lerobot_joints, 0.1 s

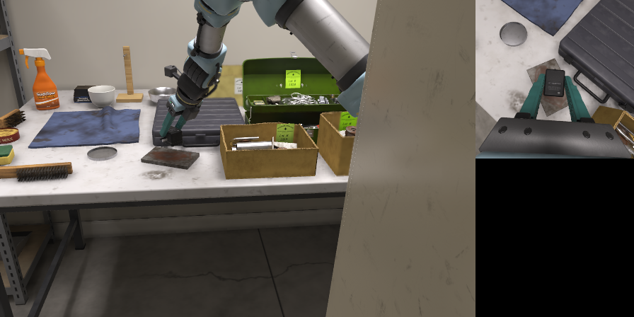R joints 28 45 -36 101 88 20 105, 564 -688 889, 35 -49 -80, -80 -59 1, 37. Torso joints 624. Camera 518 337 1288, -12 -89 -43, -99 12 2
{"j1.pos": 28.4, "j2.pos": 44.6, "j3.pos": -36.2, "j4.pos": 101.1, "j5.pos": 88.3, "j6.pos": 20.2, "j7.pos": 104.9, "grip.pos": 47, "t1.pos": 623.6}

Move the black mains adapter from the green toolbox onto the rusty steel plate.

{"j1.pos": 30.4, "j2.pos": 46.2, "j3.pos": -33.5, "j4.pos": 101.4, "j5.pos": 95.5, "j6.pos": 19.6, "j7.pos": 97.3, "grip.pos": 0, "t1.pos": 623.8}
